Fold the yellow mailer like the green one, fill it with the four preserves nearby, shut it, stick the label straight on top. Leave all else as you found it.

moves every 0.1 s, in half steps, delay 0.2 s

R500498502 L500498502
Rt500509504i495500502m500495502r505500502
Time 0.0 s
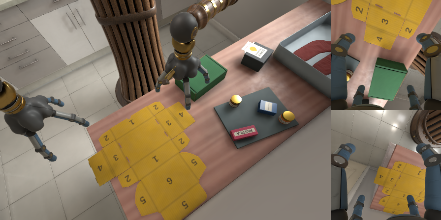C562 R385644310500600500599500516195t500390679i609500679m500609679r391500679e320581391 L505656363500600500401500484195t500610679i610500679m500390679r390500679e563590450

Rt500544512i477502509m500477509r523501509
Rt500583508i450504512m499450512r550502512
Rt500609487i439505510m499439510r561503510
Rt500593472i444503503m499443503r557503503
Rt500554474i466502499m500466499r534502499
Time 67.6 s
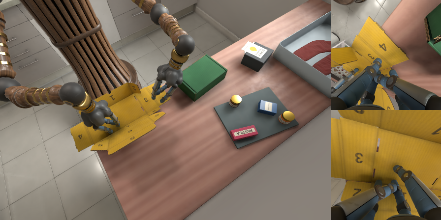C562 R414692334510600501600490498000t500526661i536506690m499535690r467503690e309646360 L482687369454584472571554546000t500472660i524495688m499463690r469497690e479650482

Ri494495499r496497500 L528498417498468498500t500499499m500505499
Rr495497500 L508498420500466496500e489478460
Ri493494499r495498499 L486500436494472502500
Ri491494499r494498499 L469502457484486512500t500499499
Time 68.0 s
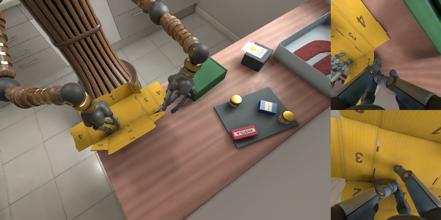C562 R415692334510600501600490498000t500526661i536506690m499535690r469502690e310646360 L491687354456582464562557554000t500472660i524495688m499464690r468497690e478644473

Ri490495498r491498499 L460506485480502514500
Ri492495498r494498499 L458504513484516512500m500503499
Ri490495497r487499501 L459502535490526508500t500500499m500503499
Ri493495498r498500501 L457502547494530506500m500502499
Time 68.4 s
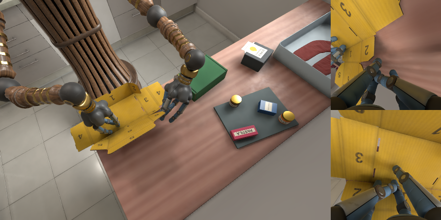C562 R415692335510600501600490498000t500526661i533505690m499535690r465502688e310646360 L485687345453574453552567553000t500473661i524494688m499465690r468497690e474649472

L453502551498526506500i510501502m500501500
Rr500500501 L449502549498520506500t500499499i511501502m500501500
Rr500500501 L443502539496512506500t500498499i512501502e491534532
Ri492495498r500501501 L437500530i511500501
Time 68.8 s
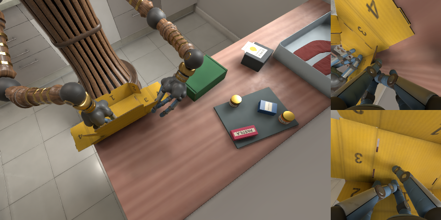C562 R415692335510600501600490498000t500526661i533505690m499535690r464502688e310646360 L475687355441570460557572539000t500473660i523495688m499465690r468497690e472656477

L436502512i507500501m503502500
Ri491496498r501501501 L444508487t500499499i498500499
Rr501501501 L459510479t500501501i505499501m502503499
Ri491495497 Lt500500499
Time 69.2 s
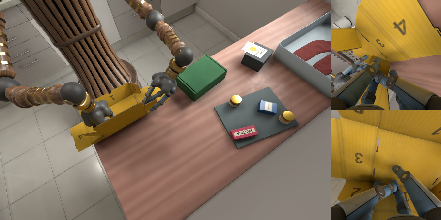C562 R415692335510600500600490498000t500526661i533505690m499535690r465502689e310646360 L462688360438568461557573536000t500473661i526495689m498465690r468497690e469663482

Rr499501501 L508500504t500501501m501502499r498497501
R496526500i490495497r500502500 L534490519502500498500t500501500
Ri493497498 L553488531506500492500t500499499i506500501
Ri496498499 L563490538510500486500i499500499m500499500
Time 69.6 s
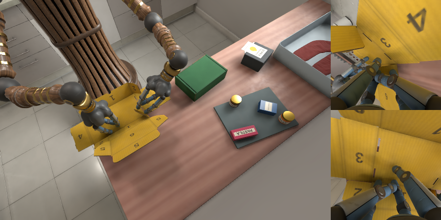C562 R414692334509600499600491498000t500526661i530504689m499535690r469503689e310646360 L459689358438568461557573536000t500474661i526494689m499466690r469497689e468663481

L551496533510500486500t500498499
Ri498499500 L526498515i507500501m500499500r500501500
Ri499499500 Lm500503500
Lm500504500
